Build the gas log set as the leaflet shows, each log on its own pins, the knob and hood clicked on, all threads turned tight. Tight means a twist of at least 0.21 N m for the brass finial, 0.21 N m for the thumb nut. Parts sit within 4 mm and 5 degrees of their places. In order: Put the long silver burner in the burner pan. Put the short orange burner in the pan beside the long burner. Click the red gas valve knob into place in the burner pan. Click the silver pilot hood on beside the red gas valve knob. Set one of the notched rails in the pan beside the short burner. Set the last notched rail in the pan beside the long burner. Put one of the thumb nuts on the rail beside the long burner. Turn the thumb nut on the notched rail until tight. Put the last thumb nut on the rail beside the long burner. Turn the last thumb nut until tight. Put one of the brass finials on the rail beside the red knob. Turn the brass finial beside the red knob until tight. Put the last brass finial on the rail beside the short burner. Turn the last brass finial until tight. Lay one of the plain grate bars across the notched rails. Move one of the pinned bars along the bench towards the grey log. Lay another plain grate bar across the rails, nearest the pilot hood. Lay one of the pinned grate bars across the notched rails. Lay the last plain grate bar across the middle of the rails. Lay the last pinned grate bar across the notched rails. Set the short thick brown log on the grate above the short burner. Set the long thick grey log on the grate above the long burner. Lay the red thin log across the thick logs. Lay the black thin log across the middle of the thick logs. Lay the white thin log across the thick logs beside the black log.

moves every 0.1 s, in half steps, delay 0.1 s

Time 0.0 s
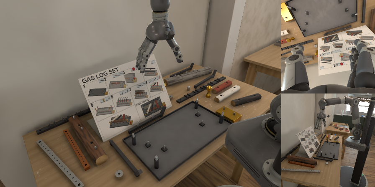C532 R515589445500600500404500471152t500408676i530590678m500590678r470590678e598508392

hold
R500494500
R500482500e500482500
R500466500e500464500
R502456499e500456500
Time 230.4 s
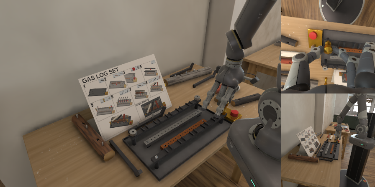C532 R586633427500600499414500449023t500476675i530613667m500522677r470619662e583486366

R500498500500600500500i500498501r500492506
R500498500500600500500i500497502r500492505
R501498502500600500500i500493504r500492505
R501498502500598500500r500492505
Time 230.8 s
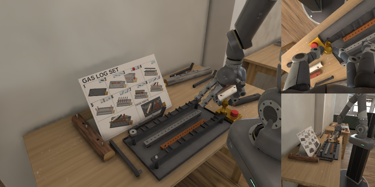C532 R586633427499600499403500523023t500476675i530609669m500522677r470609669e582487366

R501498502500600500500r500492505
R503498501500600500500i500495502r500492504
R503498501500598500500i500495502r500493503
R503498501499600498500i500495502r500495502
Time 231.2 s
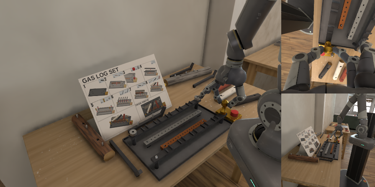C532 R586633427499600500439500579023t500476675i530602673m500522677r470601674e581487366

R503498501499600498500i500495502r500496502
R503498501500598500500
R503498501500598500500
R503498501500598500500
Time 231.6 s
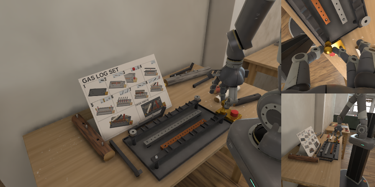C532 R586633427499600500521500598023t500475675i530595676m500522677r470595676e579487366

R502498499500596500500
R502498499500596500500
R502500499499598498500
R502500499499600498500
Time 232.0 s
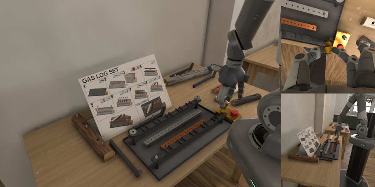C532 R586633427499600501582500557023t500475675i530595676m500522677r470594677e577487366

R502498499500600500500e497500499
R502498499500600500500
R502500499500600500500
R502500499500598500500
